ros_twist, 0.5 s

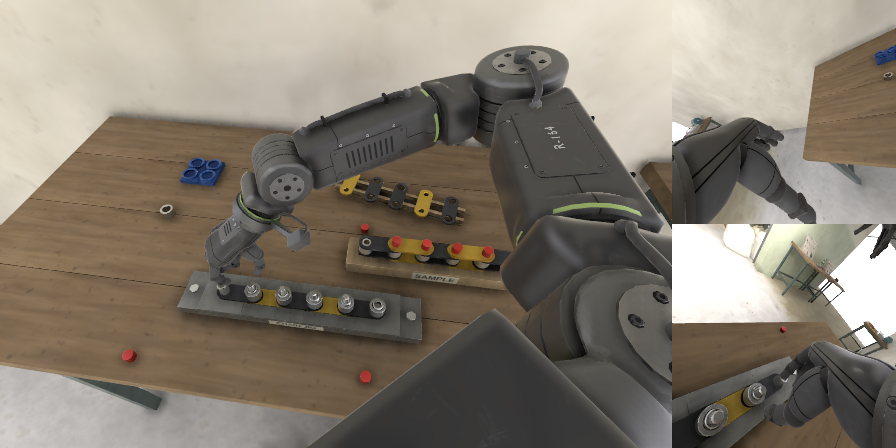R 411 -54 74, 0 -2 -100, 19 98 -2, 23, tips 13 14 105, 13 64 105, 6 37 60, -8 33 52, -18 33 47. L 475 401 302, 0 0 -100, -100 0 0, 81, tips 13 10 103, 18 -89 104, 3 -90 105, -11 -90 102, -24 -88 86. Base. Head -33 51. Camera 116 -41 522, 52 -34 -78, -54 -84 0

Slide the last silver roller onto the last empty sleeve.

right_twist: {linear: {x: 0.263, y: 0.069, z: 0.012}, angular: {x: 0.03, y: -0.01, z: -0.87}}
right_gripper: {position: 0.023}
right_thumb: {thumb_x: 0.000, thumb_y: 0.000, thumb_z: 0.000}
right_index: {index_x: 0.000, index_y: 0.000, index_z: 0.000}
right_middle: {middle_x: 0.000, middle_y: 0.000, middle_z: 0.000}
right_ring: {ring_x: 0.000, ring_y: 0.000, ring_z: 0.004}
right_little: {little_x: 0.001, little_y: 0.000, little_z: 0.003}
left_twist: {linear: {x: 0.000, y: 0.000, z: 0.000}, angular: {x: 0.00, y: 0.00, z: 0.00}}
left_gripper: {position: 0.081}
left_thumb: {thumb_x: 0.000, thumb_y: 0.000, thumb_z: 0.000}
left_index: {index_x: 0.000, index_y: 0.000, index_z: 0.000}
left_middle: {middle_x: 0.000, middle_y: 0.000, middle_z: 0.000}
left_ring: {ring_x: 0.000, ring_y: 0.000, ring_z: 0.000}
left_little: {little_x: 0.000, little_y: 0.000, little_z: 0.000}
cmd_vel: {linear: {x: 0.000, y: 0.000}, angular: {z: 0.000}}
head: {pan: 0.00, tilt: 0.00}
